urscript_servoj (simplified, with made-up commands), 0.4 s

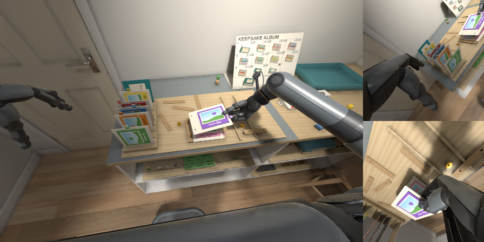R joints 10 74 -12 111 108 -78 114, 491 -260 118, 0 96 -28, -1 -28 -96, 0, tips 17 39 123, 24 55 125, 6 55 124, -14 42 56. L joints 67 146 -64 136 -48 46 164, 373 294 307, 0 1 -100, -94 34 0, 96, tips 17 13 122, 29 -106 123, 6 -107 125, -18 -107 121. Torso joints 675. Base. Head -8 52. Camera 125 -11 573, 61 -9 -79, -14 -99 0
right: servoj([0.1782, 1.2895, -0.2044, 1.9362, 1.8876, -1.3615, 1.9953])
right: rq_move(255)
right: set_thumb([0.017, 0.039, 0.123])
right: set_index([0.024, 0.055, 0.125])
right: set_middle([0.006, 0.055, 0.124])
right: set_ring([-0.014, 0.042, 0.056])
left: servoj([1.1669, 2.5438, -1.1196, 2.3795, -0.8440, 0.8029, 2.8576])
left: rq_move(0)
left: set_thumb([0.017, 0.013, 0.122])
left: set_index([0.029, -0.106, 0.123])
left: set_middle([0.006, -0.107, 0.125])
left: set_ring([-0.018, -0.107, 0.121])
set_torso([0.675])
set_base([0.000, 0.000, 0.0000])
set_head([-0.1386, 0.9060])

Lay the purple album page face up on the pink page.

right: servoj([0.1443, 1.2745, -0.2144, 1.9867, 1.8470, -1.2934, 2.0152])
right: set_thumb([0.020, 0.066, 0.111])
right: set_index([0.023, 0.039, 0.118])
right: set_middle([0.006, 0.043, 0.118])
right: set_ring([-0.013, 0.042, 0.056])
left: servoj([1.1660, 2.5426, -1.1183, 2.3791, -0.8446, 0.8028, 2.8589])
set_base([0.000, 0.000, -0.0003])
